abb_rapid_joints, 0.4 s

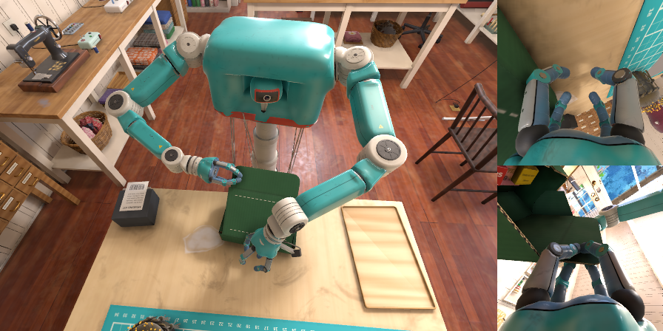R joints 52 51 -67 107 -14 23 70, 416 -12 1092, 5 100 -5, -15 6 99, 1, tips 0 -7 122, 7 0 122, 0 8 122, -7 0 122. L joints 71 33 -72 72 -105 52 95, 609 75 971, 35 -37 -86, 75 66 2, 46, tips 0 30 123, 29 0 123, 0 -30 123, -30 0 123. Torso joints 539. Base. Camera 775 121 1683, -56 -16 -81, -24 97 -2
T_ROB_R: MoveAbsJ [51.6,50.5,-66.6,106.8,-13.7,22.8,69.8], vmax, fine, tool0;
T_ROB_R: g_MoveTo 1.3;
T_ROB_R: Set_thumb [0.0,-7.0,121.5];
T_ROB_R: Set_index [7.0,0.0,122.1];
T_ROB_R: Set_middle [0.0,7.7,122.4];
T_ROB_R: Set_ring [-6.8,0.0,122.2];
T_ROB_L: MoveAbsJ [71.3,32.8,-71.6,71.6,-104.6,52.1,94.6], vmax, fine, tool0;
T_ROB_L: g_MoveTo 45.9;
T_ROB_L: Set_thumb [0.0,29.6,123.1];
T_ROB_L: Set_index [28.8,0.0,123.2];
T_ROB_L: Set_middle [0.0,-29.7,123.3];
T_ROB_L: Set_ring [-29.6,0.0,122.9];
Set_torso [538.7];
Set_base [0.0,0.0,0.0];

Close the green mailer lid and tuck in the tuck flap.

T_ROB_R: MoveAbsJ [46.9,48.6,-62.6,106.7,-20.8,22.9,57.1], vmax, fine, tool0;
T_ROB_R: g_MoveTo 0.0;
T_ROB_R: Set_thumb [0.0,17.1,102.5];
T_ROB_R: Set_index [-30.0,0.0,81.1];
T_ROB_R: Set_middle [0.0,-29.0,83.7];
T_ROB_R: Set_ring [30.0,0.0,83.4];
T_ROB_L: MoveAbsJ [71.3,32.8,-71.6,71.8,-104.9,52.1,95.3], vmax, fine, tool0;
T_ROB_L: g_MoveTo 46.4;
T_ROB_L: Set_index [30.6,0.0,123.6];
T_ROB_L: Set_middle [0.0,-30.0,123.4];
T_ROB_L: Set_ring [-30.3,0.0,123.6];
Set_base [-0.1,0.0,0.0];
